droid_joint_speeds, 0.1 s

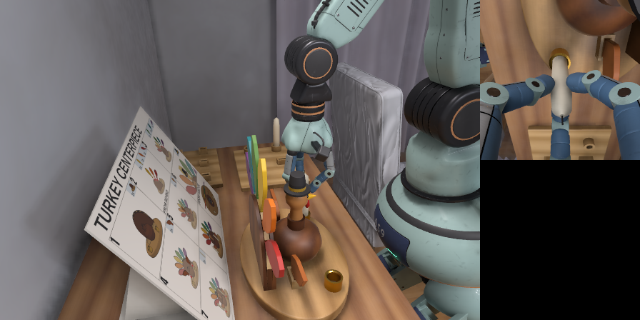R joints -3 -9 141 0 38 32, 254 18 118, 0 1 -100, 87 -50 0, 14, tips 0 -14 146, 14 7 146, -13 8 146. Torso joints 202. Base. Camera 427 559 481, -7 -88 -47, -99 11 -6

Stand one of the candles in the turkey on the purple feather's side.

[0.00, 0.08, 0.02, 0.00, -0.10, 0.00, 1.00, 0.000, 0.000, 0.000, 0.000, 0.000, 0.000, 0.000, 0.000, 0.000, 0.000, 0.000, 0.000, 0.00]
